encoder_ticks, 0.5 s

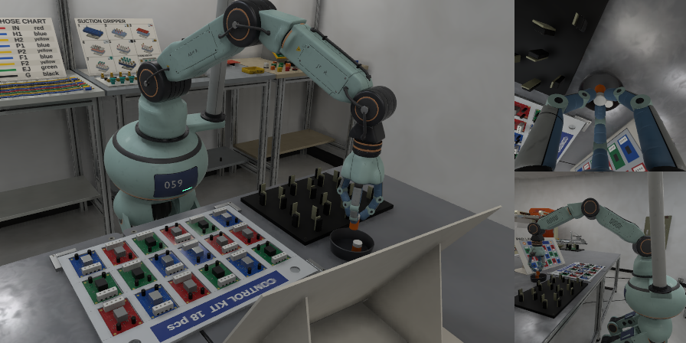R joints -17 44 64 -4 61 16, 584 189 73, 1 0 -100, 100 5 1, 16, tips 0 -16 147, 14 8 147, -14 8 147. Torso joints 187. Base. Camera 1119 -484 528, -74 54 -40, 57 82 5
1850,2552,2776,2008,2744,2232,16,0,-16,147,14,8,147,-14,8,147,187,0,0,2048

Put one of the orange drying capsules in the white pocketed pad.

1849,2540,2768,2009,2766,2231,1,0,-12,145,9,6,145,-9,5,145,187,0,0,2048
